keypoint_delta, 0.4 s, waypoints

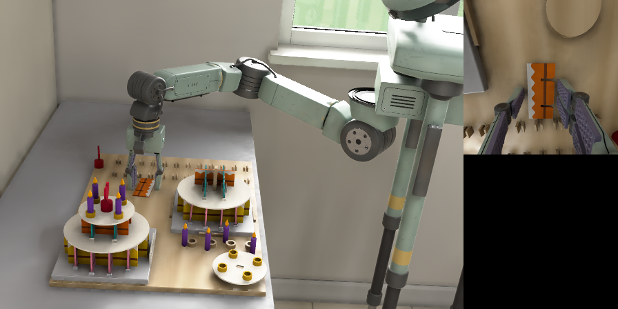R -162 740 1376, 0 100 0, -100 0 10, 50. Camera 1570, 3 43 90, 100 -7 0

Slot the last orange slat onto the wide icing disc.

R500500500488500501512500499
